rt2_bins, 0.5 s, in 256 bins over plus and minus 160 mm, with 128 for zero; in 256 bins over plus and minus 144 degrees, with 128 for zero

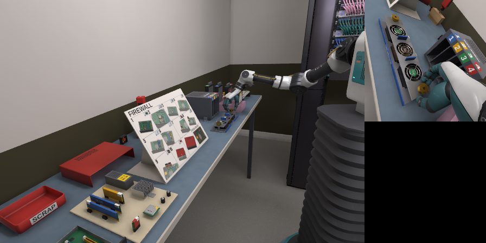R 489 -536 52, 0 0 -100, 92 40 0, 35, tips 16 22 124, 24 72 125, 6 72 125, -10 40 62, -21 39 56. Base. Camera 563 857 479, 18 -92 -34, -98 -16 -6

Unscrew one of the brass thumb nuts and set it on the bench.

0 129 129 128 128 128 109 165 128 128 128 128 128 128 128 128 128 128 128 130 128 128 130 128 128 128
